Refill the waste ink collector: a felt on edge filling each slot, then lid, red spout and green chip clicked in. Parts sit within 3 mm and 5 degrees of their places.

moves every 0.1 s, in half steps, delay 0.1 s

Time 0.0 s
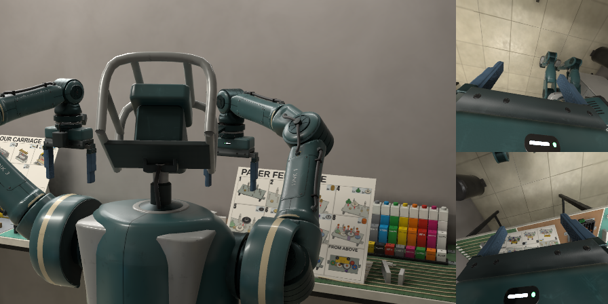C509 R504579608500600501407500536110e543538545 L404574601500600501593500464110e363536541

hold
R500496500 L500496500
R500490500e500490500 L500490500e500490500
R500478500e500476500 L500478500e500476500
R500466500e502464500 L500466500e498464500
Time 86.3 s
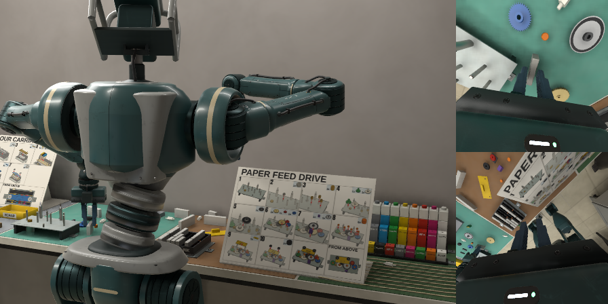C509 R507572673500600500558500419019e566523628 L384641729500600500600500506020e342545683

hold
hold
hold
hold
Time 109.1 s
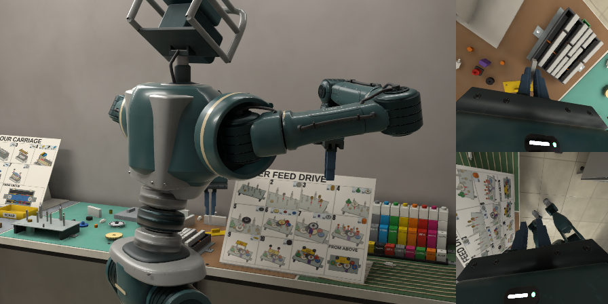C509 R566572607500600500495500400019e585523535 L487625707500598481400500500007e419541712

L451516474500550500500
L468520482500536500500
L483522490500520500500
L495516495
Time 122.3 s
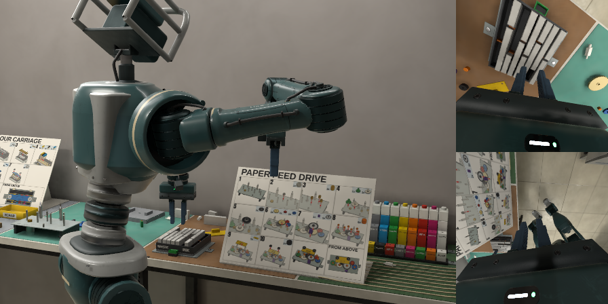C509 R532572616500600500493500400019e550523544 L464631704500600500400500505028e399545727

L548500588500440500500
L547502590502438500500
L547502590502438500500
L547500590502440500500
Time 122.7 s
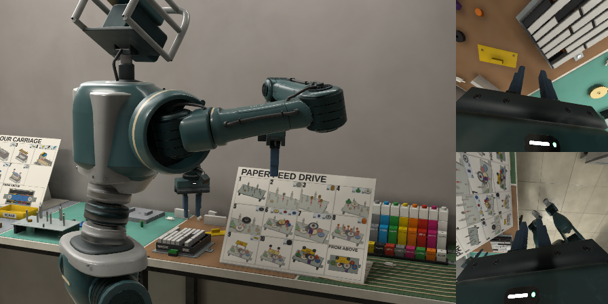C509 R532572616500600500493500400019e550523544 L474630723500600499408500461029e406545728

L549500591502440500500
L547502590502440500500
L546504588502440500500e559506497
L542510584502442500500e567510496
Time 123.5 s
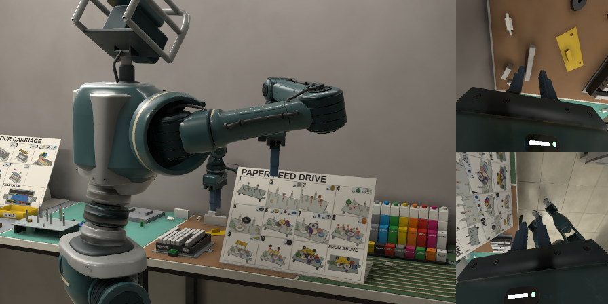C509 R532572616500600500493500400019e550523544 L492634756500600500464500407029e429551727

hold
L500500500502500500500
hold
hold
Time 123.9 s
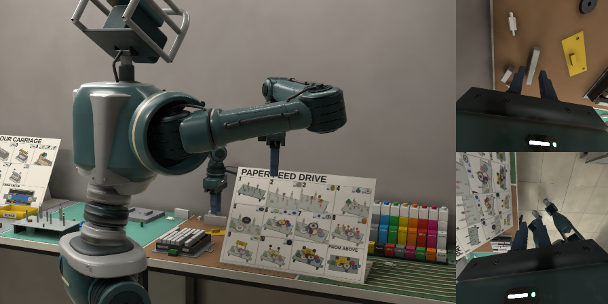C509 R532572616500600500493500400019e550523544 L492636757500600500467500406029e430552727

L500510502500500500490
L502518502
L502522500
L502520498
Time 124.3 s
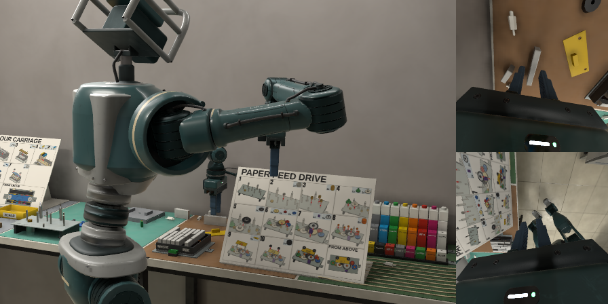C509 R532572616500600500493500400019e550523544 L492638757500600500467500406029e430553726

L500514500
hold
L500502500
L500502500500500500480
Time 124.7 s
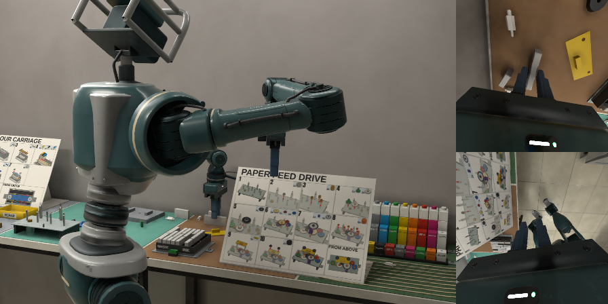C509 R532572616500600500493500400019e550523544 L492641757500600500467500406019e432555726

hold
hold
hold
hold
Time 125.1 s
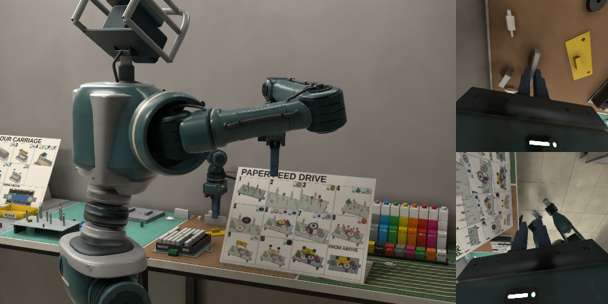C509 R532572616500600500493500400019e550523544 L492641757500600500467500406008e432555726

hold
L500482500
L498458498500498500500
L496434483500484500500
L490426463500468500500e460456513
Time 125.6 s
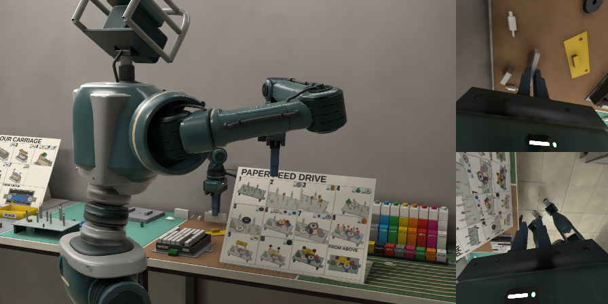C509 R532572617500600500493500400019e550523544 L492637757500600500468500405007e430553727

L482442433500452500500
L473466410500440500500
L468486395498436502500
L469496391498436500500
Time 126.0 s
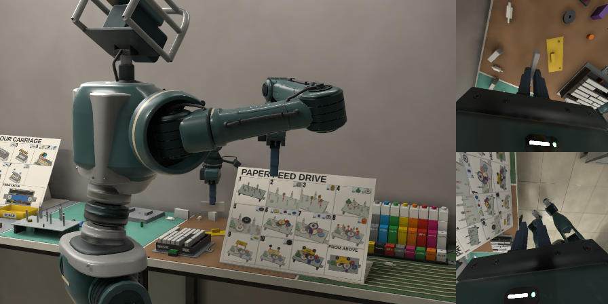C509 R532572616500600500493500400019e550523544 L488625744500600501499501400007e419545729

L471500392498436500500
L469502391498434500500
L469500393498436500500e482496500
L469500391500436500500
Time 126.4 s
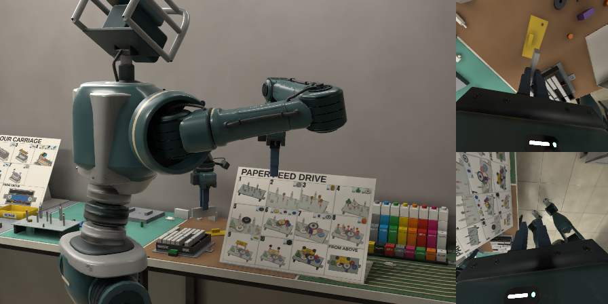C509 R532572616500600500493500400019e550523544 L482625722501600500544500410007e412545729

L471500394500436500500
L471502394498434500500
L472506402498438500500
L476512413498446500500
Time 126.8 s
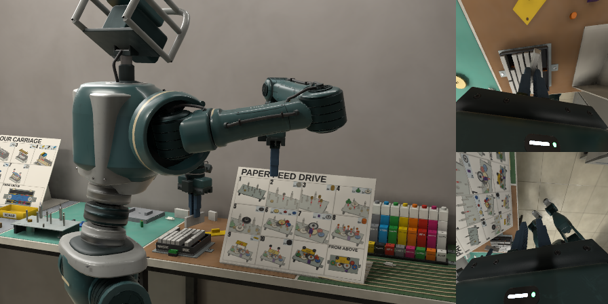C509 R532572616500600500493500400019e550523544 L475625699501600501580500440007e411546729

L483520440498462500500
L491524471500478500500
L497518490500490500500
hold
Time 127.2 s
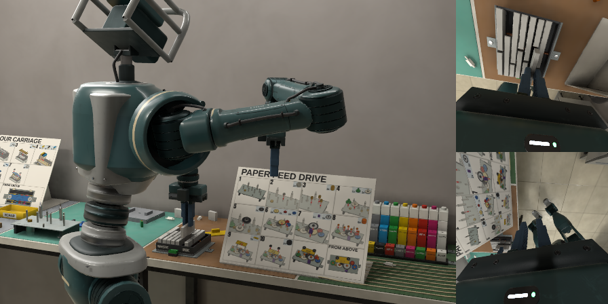C509 R532572616500600500493500400019e550523544 L472629686501600500594499465007e415550728

hold
hold
L500508504498500500500
L499516506
L500522504
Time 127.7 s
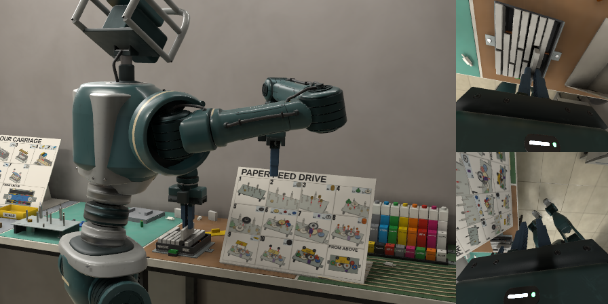C509 R532572616500600500493500400019e550523544 L472630686501600500594499466007e415551728

L500524500
L500524500
L500522500
L500516500
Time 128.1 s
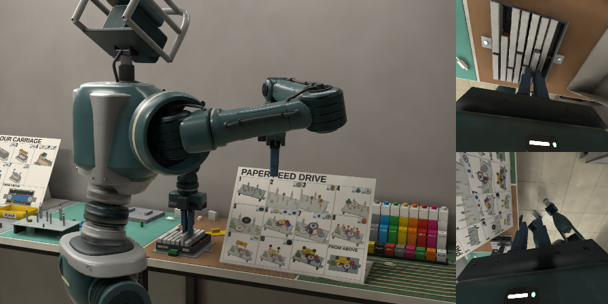C509 R532572616500600500493500400019e550523544 L472635686501600499594499466008e415553728

L500518502500500500511
hold
hold
hold
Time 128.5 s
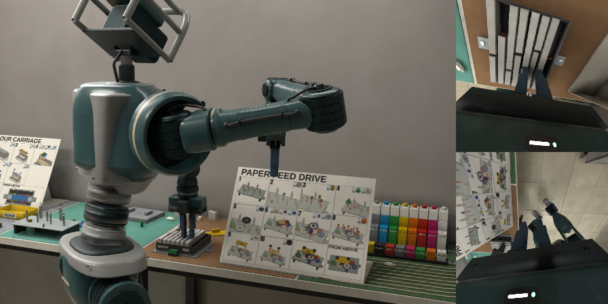C509 R532572617500600500493500400019e550523544 L472637686501600500594499466019e416554728

hold
hold
L495484505498502500500e492486501
L488466513498508500500e477472503
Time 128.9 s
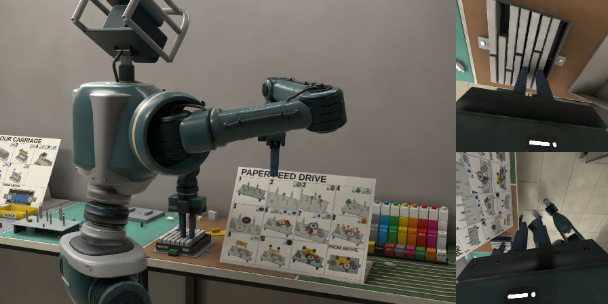C509 R532572616500600500493500400019e550523544 L472637686501600500594499466018e416554728

L465462536500522500500
L440472559500536500500
L427486574500544500500
L420496581500546500511
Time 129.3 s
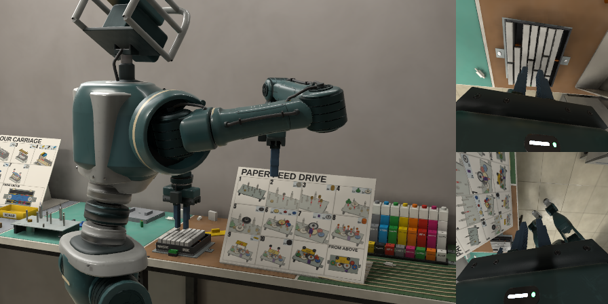C509 R532572616500600500493500400019e550523544 L465631693501600499588499453018e404547728

L417500583502548502500
L417500583502548502500
L419500583500548500500
L419500583500548500500
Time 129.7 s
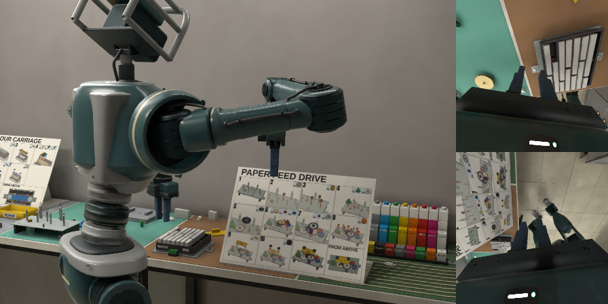C509 R532572616500600500493500400019e550523544 L447630710500600499567499426029e381541721

L420500581500550500500
L420500581502550502500e448486463
L419500583502548502500e454490466
L417500583500548500500e463492469
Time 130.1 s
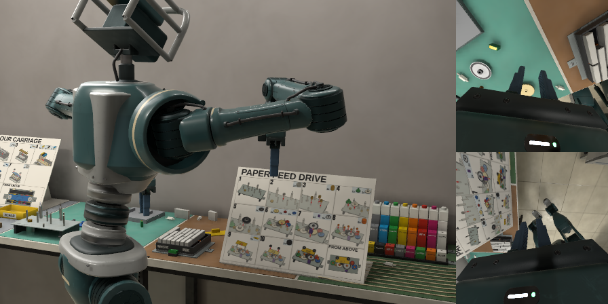C509 R532572616500600500493500400019e550523544 L430630728500600499538499407029e368537713

L420500581500548500500e478490479
L419502583500550500500e482496484
L417500585500550500500
L419500583502550500500
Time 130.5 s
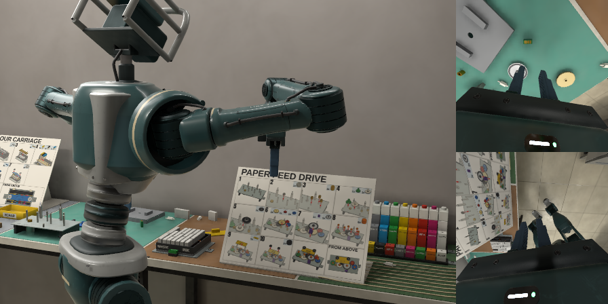C509 R532573616500600500493500400019e550523544 L413630745500600499504499400029e362536708

L417500583502550500500
L420500581500548500500
L420500581500548500500
L419502583502550502500
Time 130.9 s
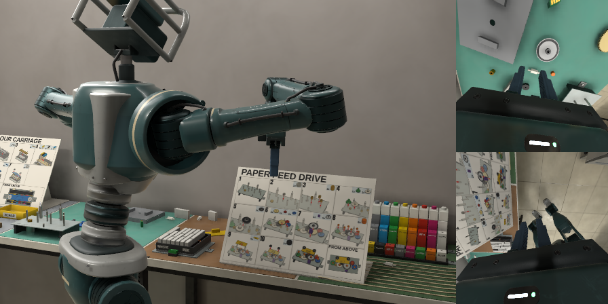C509 R532572616500600500493500400019e550523544 L396630762501600499469499405029e363536708

L424510577502546500500
L433518566500540500500
L456524545500530500500
L481528522502516502500
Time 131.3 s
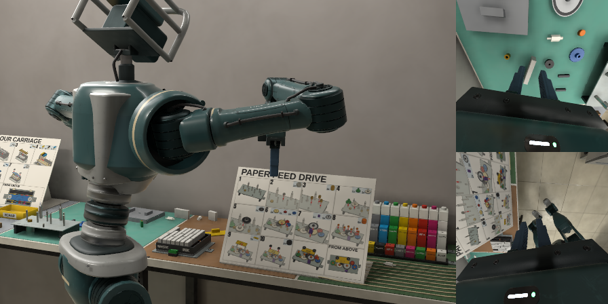C509 R532572616500600500493500400019e550523544 L379632778501600499440500420029e371539715

L493522505502506502500
hold
hold
L500500500
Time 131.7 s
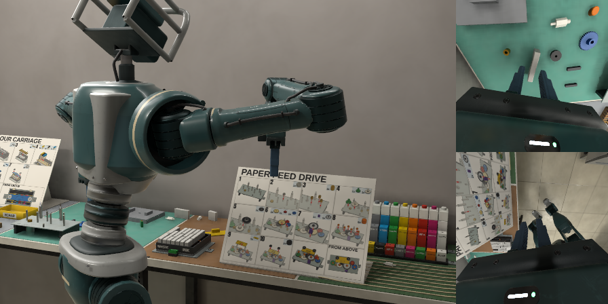C509 R532572616500600500493500400019e550523544 L377636781500600500434500424029e376541718

L500502500500500500490
L500510498
L500518496
L500524496
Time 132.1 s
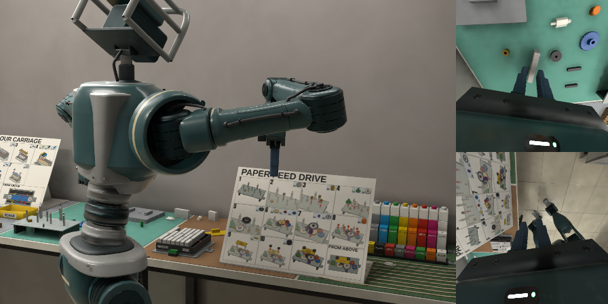C509 R532572616500600500493500400019e550523544 L377638781500600500434500424020e376541718

L500522498
L500516500
L498508500
hold
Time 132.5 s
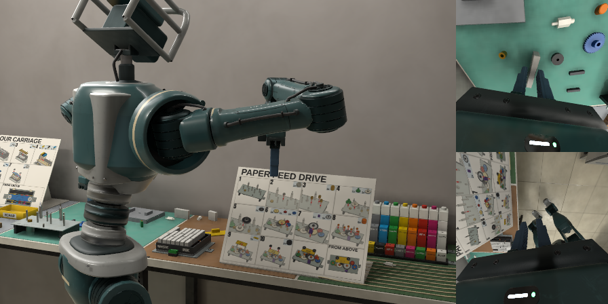C509 R532572616500600500493500400019e550523544 L377642781500600500435500424019e379543720

hold
L500500500500500500480
hold
hold
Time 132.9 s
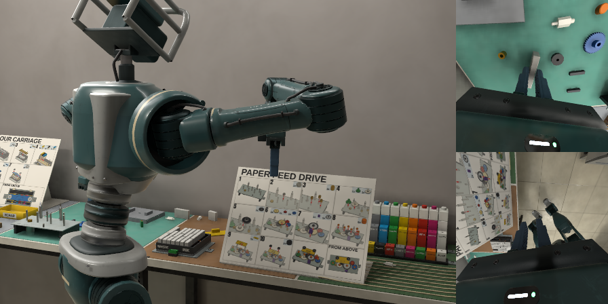C509 R532572616500600500493500400019e550523544 L377642781500600500435500424011e379543720

hold
hold
hold
L500482500
L502460498500498500500
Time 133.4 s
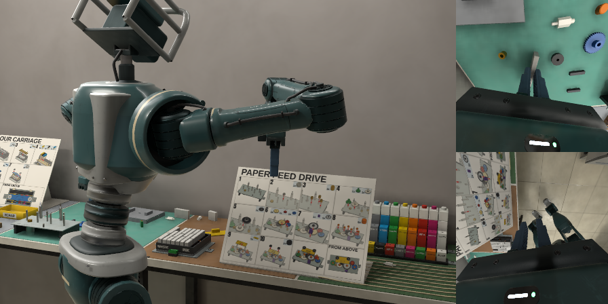C509 R532572616500600500493500400019e550523544 L377642781500600500435500424007e379543720

L511438489500490500500
L525426477500480500500
Re500500502 L545438457500468500500e443470457
L564460437500462500500
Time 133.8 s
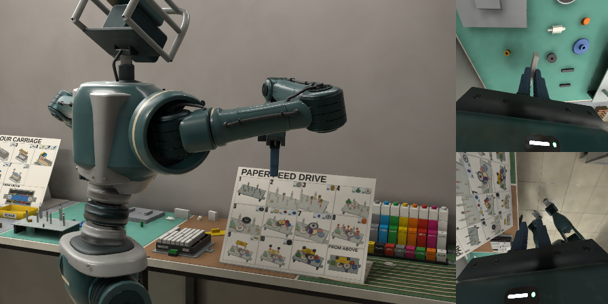C509 R532572616500600500493500400019e550523544 L379630778500600500440500420007e369539714

L575484427500460500500
L580496423500458498500
L580500421498456498500
L578500423498456500500
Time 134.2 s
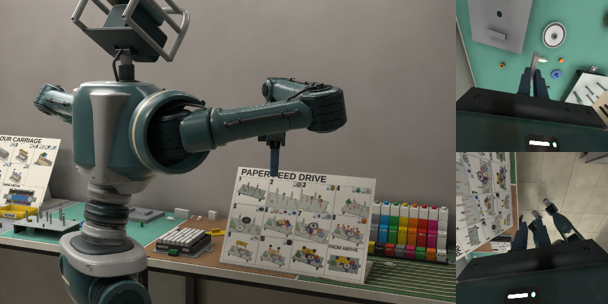C509 R532572616500600500493500400019e550523544 L394625764500600501465501406007e361533707

L578502423498458500500
L580502421500458498500
L580500421500458498500
L578500425500458500500e512512514
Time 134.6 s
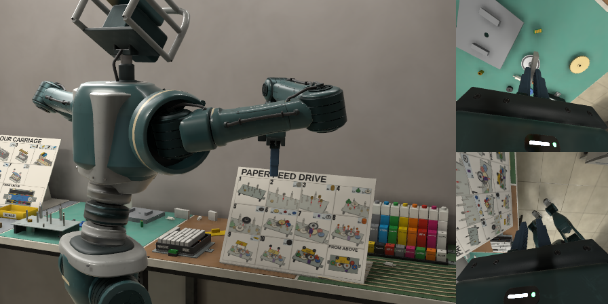C509 R532572616500600500493500400019e550523544 L411625748500600501495501400007e361531707

L580500423498456500500
L580500425500456500500
L578500423500456500500
L578500423500458498500
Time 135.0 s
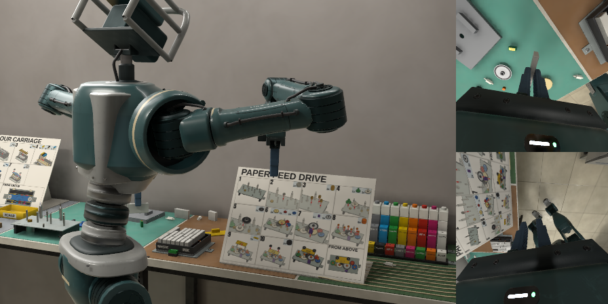C509 R532572616500600500493500400019e550523544 L427625732500600501526501403007e365534711

L578500423498458498500
L578500423498456500500
L578500425500456500500
L578500425500458500500
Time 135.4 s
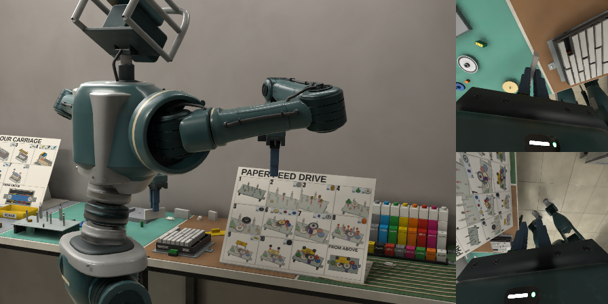C509 R532572616500600500493500400019e550523544 L444625715500600500554500416007e376539718

L578500423500458498500
L578500423500458498500e603532531
L578500423500456500500
L577500427500458500500
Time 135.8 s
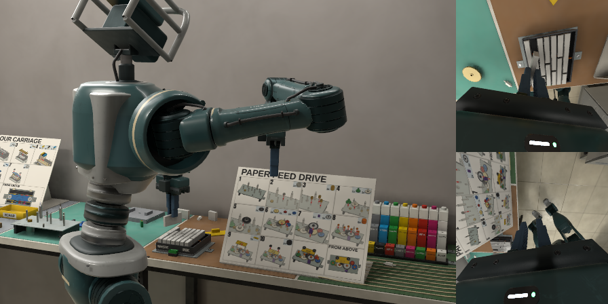C509 R532572616500600500493500400019e550523544 L460625699500600501577500436007e395546726

L571508430498460500500
L564514437498464498500
L541522459500474498500
L521526480500486500500
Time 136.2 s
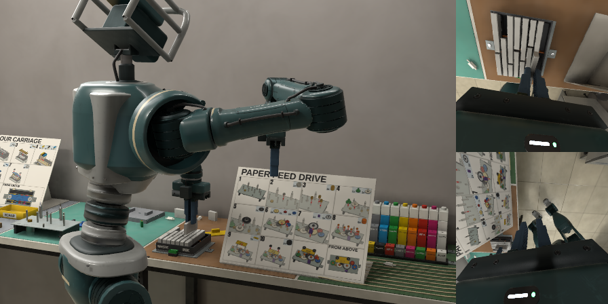C509 R532572616500600500493500400019e550523544 L476626685500600501592500460007e417554728

L505520495500494500500
hold
hold
hold
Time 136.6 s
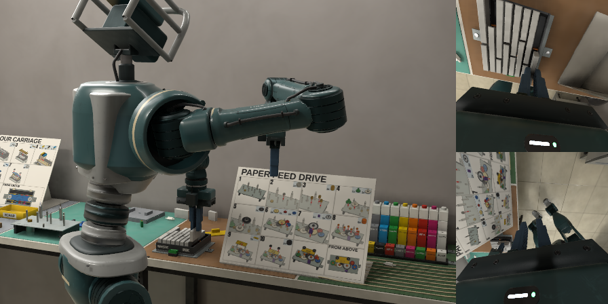C509 R532572616500600500493500400019e550523544 L478630682500600501594500467007e422557727

L498506500
L496514500
L496522500
L500524500
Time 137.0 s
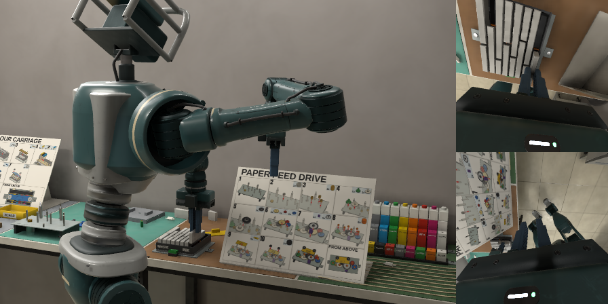C509 R532572616500600500493500400019e550523544 L478632682500600501594500467007e421558727

L500522500
L500520500
L500516500
L500512502500500500511e504498500
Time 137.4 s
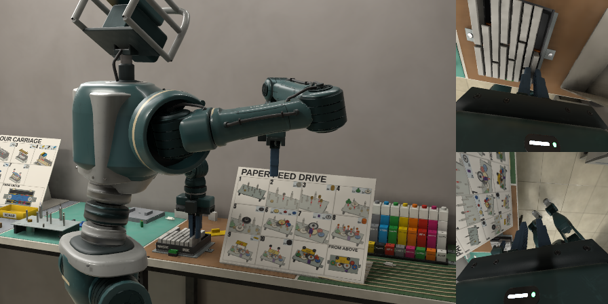C509 R532572616500600500493500400019e550523544 L478637682500600501594500467007e422560726

L500506502
hold
hold
hold
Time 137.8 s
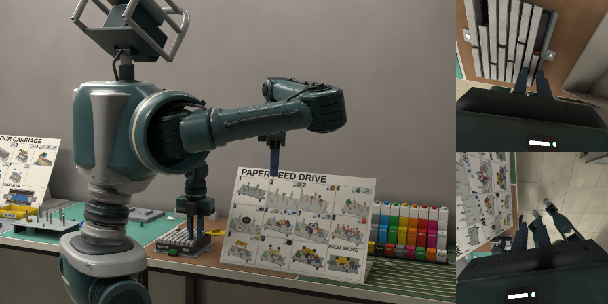C509 R532572616500600500493500400019e550523544 L478637682500600501594500467018e422560726

hold
L497482506500504500500
L496466516500510502500
L490464547500526502500
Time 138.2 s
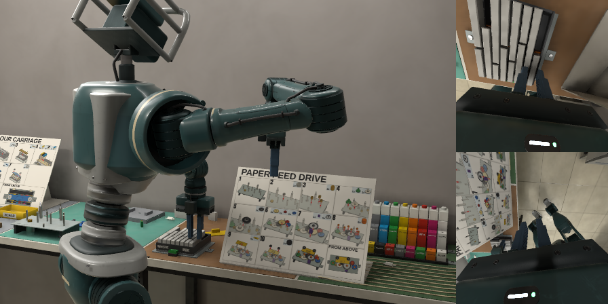C509 R532572616500600500493500400019e550523544 L477635683500600501594500465019e422559726

L484474581502544502511
L479484604502554504500
L478494612502558504500
L478500616503560504500
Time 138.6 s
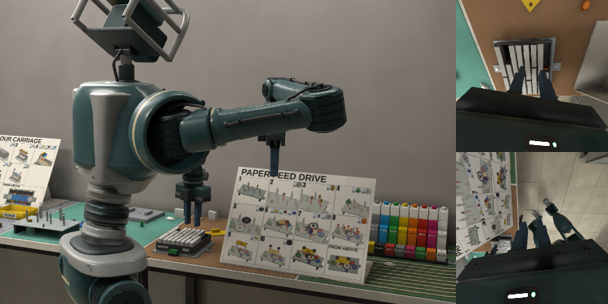C509 R532572616500600500493500400019e550523544 L474630700498600502578503437030e412552728

L478500614504560502500
L478500614504560502500
L478500614506558503500e474482497
L478500614506560503500e478484497
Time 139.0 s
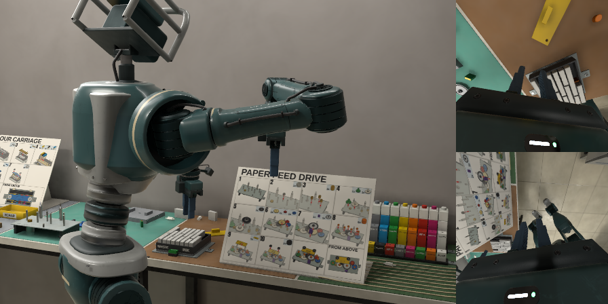C509 R532572616500600500493500400019e550523544 L469630724498600505545506411030e402548728

L478500614506560501500e482488498
L478502612504558500500
L478500614504558500500
L478500612506560501500
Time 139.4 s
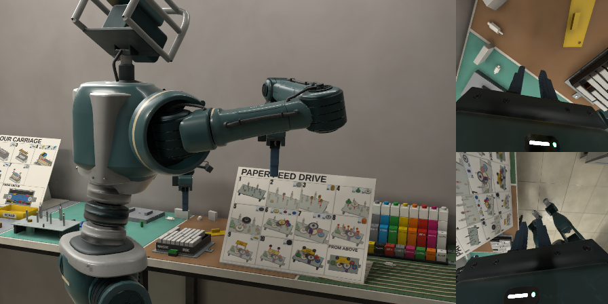C509 R532572616500600500493500400019e550523544 L465630749500600509504509400030e398545727

L480502612506560501500
L483512603506556499500
L487522591504550498500
L493530560504536498500
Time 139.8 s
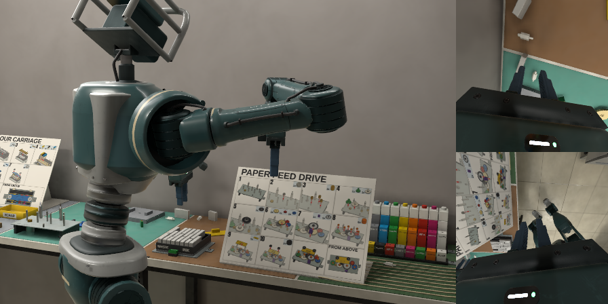C509 R532572616500600500493500400019e550523544 L460632771505599512464513408030e400546727

L499532528502520500500
L501522506
L502508500
hold
